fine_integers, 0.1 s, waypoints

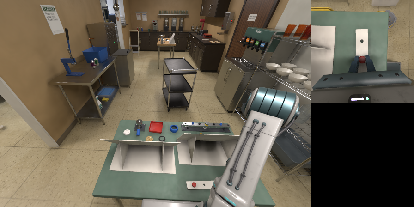R 300 -291 29, 6 -39 -92, -99 -14 -1, 21. Base. Camera 10 155 795, 79 4 -61, 5 -100 0
29989,-29109,2937,21451,-18657,4508,2106,0,0,0

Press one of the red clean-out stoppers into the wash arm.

30591,-31371,5953,21484,-18665,4520,0,-10,4,2
